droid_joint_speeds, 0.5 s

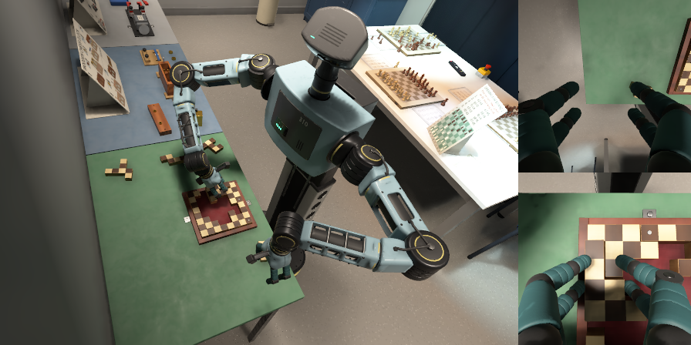R joints 70 45 -116 108 92 -64 -18, 251 -149 52, -47 11 -88, 21 98 1, 27, tips 19 -23 130, 19 20 129, -19 31 131, -19 -31 131. L joints 96 76 -104 130 -94 83 -50, 367 271 243, 0 0 -100, -22 -97 0, 59, tips 19 38 131, 19 -37 131, -19 -38 131, -19 38 131. Torso joints 792. Base. Camera 737 450 1101, -49 -42 -76, -79 59 18

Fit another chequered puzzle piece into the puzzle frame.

[-0.04, -0.02, 0.00, -0.05, 0.00, 0.03, -0.01, 0.77, 0.000, 0.000, 0.000, 0.000, 0.000, 0.000, 0.000, 0.000, 0.000, 0.000, 0.000, 0.000, 0.00, 0.00, 0.00, 0.00, 0.00, 0.00, 0.00, 0.47, 0.000, 0.000, 0.000, 0.000, 0.000, 0.000, 0.000, 0.000, 0.000, 0.000, 0.000, 0.000, 0.000, 0.000, 0.000, 0.000]
